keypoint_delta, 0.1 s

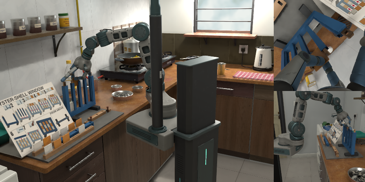R -387 475 1794, -48 86 16, -73 -50 46, 0, tips 0 5 148, 126 0 136, 0 20 158, -127 0 135. Base. Camera 1548, -1 30 95, 100 4 0

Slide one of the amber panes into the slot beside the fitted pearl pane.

R501534501499500498499500497t500502499i500500500m500492496r500500500 B500500500
